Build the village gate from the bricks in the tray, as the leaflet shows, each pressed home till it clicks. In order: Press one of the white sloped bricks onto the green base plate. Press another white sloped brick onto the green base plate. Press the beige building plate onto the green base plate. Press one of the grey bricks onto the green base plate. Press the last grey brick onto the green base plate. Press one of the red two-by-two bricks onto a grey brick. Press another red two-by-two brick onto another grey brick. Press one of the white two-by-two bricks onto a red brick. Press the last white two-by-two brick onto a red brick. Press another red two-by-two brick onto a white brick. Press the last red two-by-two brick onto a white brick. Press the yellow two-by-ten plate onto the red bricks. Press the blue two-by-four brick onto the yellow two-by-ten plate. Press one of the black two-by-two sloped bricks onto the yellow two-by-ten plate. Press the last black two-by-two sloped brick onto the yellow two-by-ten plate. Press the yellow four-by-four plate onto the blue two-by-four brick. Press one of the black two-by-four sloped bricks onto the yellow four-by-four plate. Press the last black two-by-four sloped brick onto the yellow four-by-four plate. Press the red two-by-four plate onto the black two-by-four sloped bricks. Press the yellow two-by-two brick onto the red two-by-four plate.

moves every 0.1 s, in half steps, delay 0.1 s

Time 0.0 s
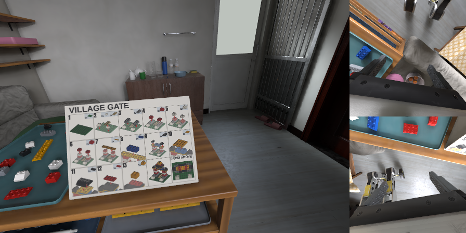C526 R373555296500600500585500553110e435518265 L291568287500600500415500447110e243519233

hold
B500500494
B500500479
B500500461
R503500501 L503500501 B500500450
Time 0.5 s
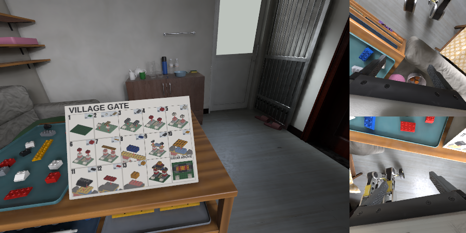C526 R377555294500600500587500550110e437518262 L294568289500600500413500450110e244519236

R502500499 L503500501 B500500450
B500500461
B500500479
hold
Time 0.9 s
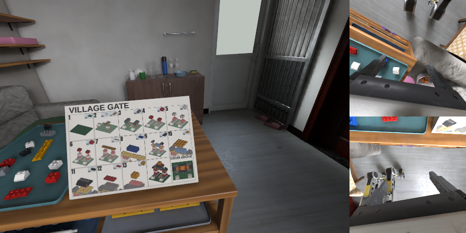C526 R391555287500600500593500538110e447518247 L308568292500600500407500462110e252519247

R498500501 L497500499
hold
hold
hold
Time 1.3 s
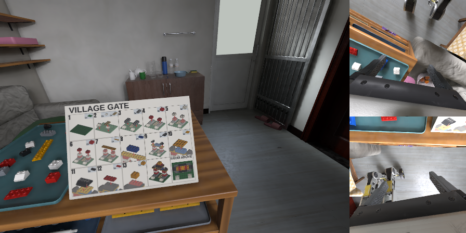C526 R390555287500600500593500538110e447518246 L308568292500600500407500462110e252519248

hold
B500500496
B500500489
B500500482
B500500476
B500500470
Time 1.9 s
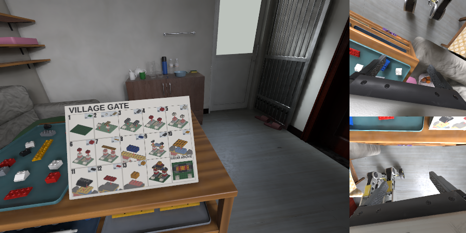C526 R393555285500600500594500535110e449518243 L311568293500600500406500465110e254519250

R502500499 B500500464
B500500459
B500500453
L503500501 B500500448
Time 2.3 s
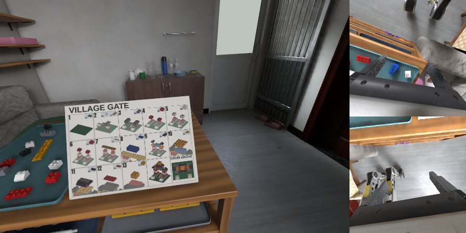C526 R403555278500600500597500525110e454518230 L322568295500600500403500475110e261519258

B500500442
B500500438
B500500433
B500500430
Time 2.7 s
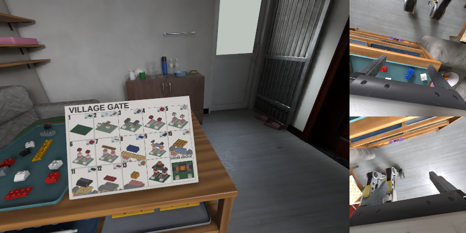C526 R417555265500600500600500509110e459518209 L341568295500600500400500491110e274519268

R502500499 B500500426
B500500423
B500500419
B500500417
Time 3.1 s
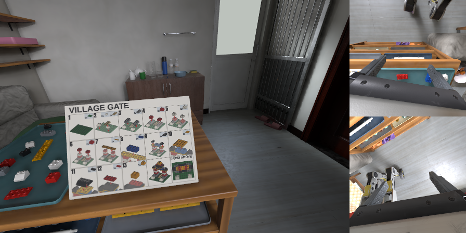C526 R433555245500600500599500487110e461517180 L364568290500600500401500513110e293519279

B500500416
R499500498 B500500415
B500500413
B500500412
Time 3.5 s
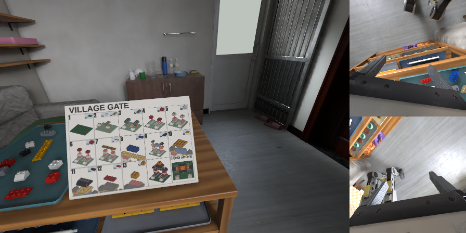C526 R444555218500600500593500463110e455517148 L388568279500600500407500537110e317519286

B500500413
B500500414
B500500415
B500500416
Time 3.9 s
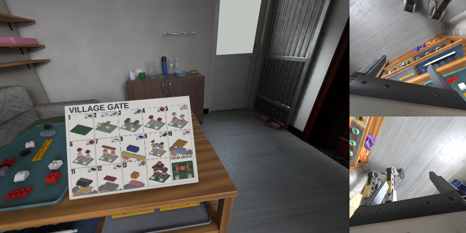C526 R448555188500600500580500440110e441517118 L410568261500600500420500559110e343519286

B500500418
B500500420
B500500423
B500500426
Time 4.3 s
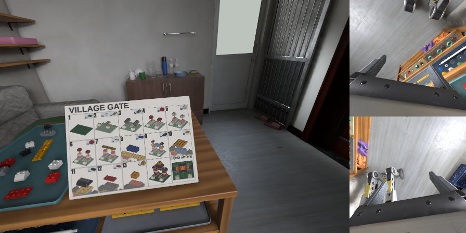C526 R444555159500600500564500423110e421517093 L426568240500600500436500577110e366519280

B500500430
B500500434
B500500438
B500500443
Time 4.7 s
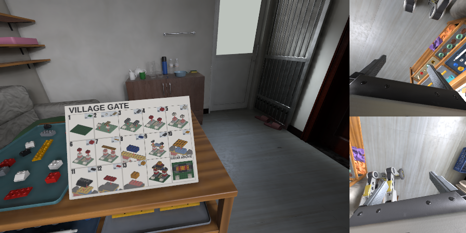C526 R436555136500600500546500411110e400517076 L435568219500600500454500589110e385519271

R501500502 B500500448
B500500454
B500500459
B500500465
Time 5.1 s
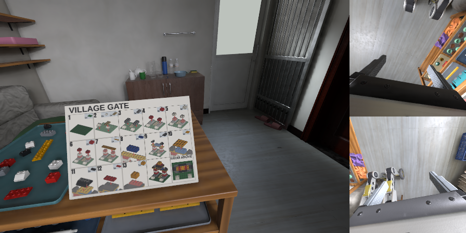C526 R427555121500600500531500405110e382518067 L438568202500600500469500595110e398519261

L499500503 B500500471
B500500478
B500500484
R501500502 B500500490
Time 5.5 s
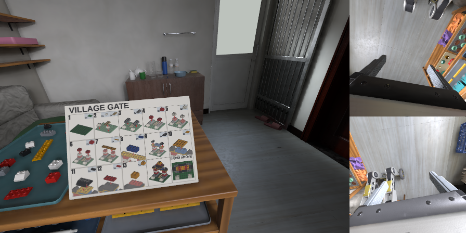C526 R421555112500600500523500403110e371518063 L439568193500600500477500597110e404519256

hold
B504500499
B512500500
B520500500
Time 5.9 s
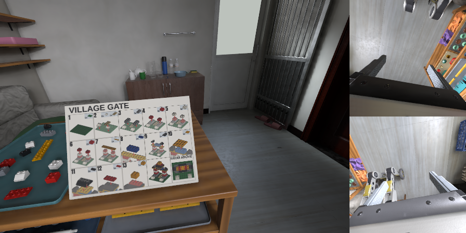C526 R420555111500600500521500402110e370518062 L440568191500600500479500598110e406519254

B528500500
B536500500
B543500500
B549500500
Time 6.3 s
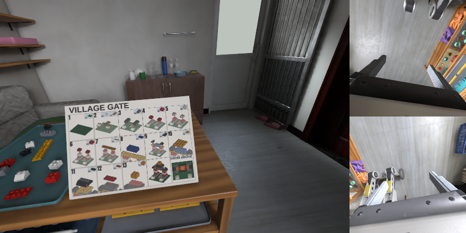C526 R431555113500600500521500402110e381518065 L450568193500600500479500598110e417519257

B554500500
B559500500
B564500500
B567500501
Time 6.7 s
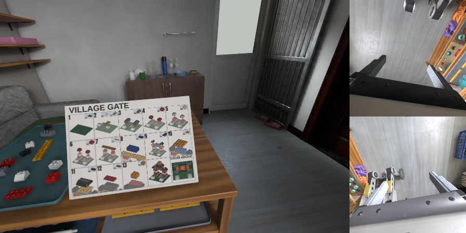C526 R453555118500600500521500402110e403518070 L473568198500600500479500598110e439519262

B570500501
B572500500
B573500500
B573500500
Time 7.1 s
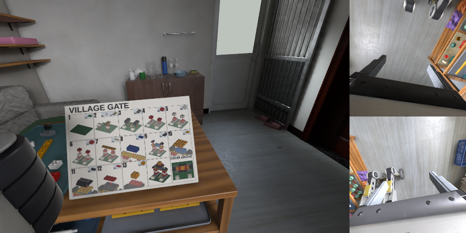C526 R482555125500600500521500402110e432518076 L502568205500600500479500598110e468519268

B572500500
B570500500
B568500500
B564500500
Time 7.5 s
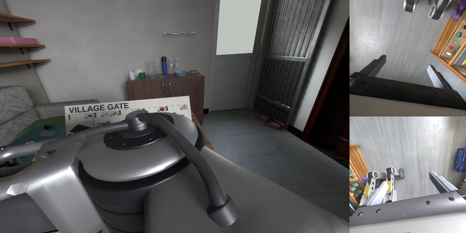C526 R512555131500600500521500402110e462518082 L532568211500600500479500598110e498519274

B560500500
B555500500
B549500500
B543500500
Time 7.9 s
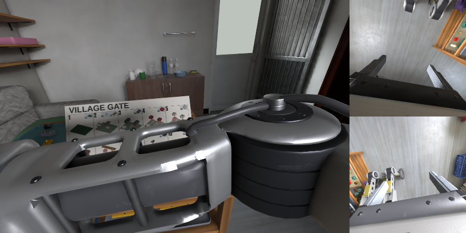C526 R538555137500600500521500402110e487518088 L557568217500600500479500598110e523519280

B536500501
B529500500
B521500500
B513500500
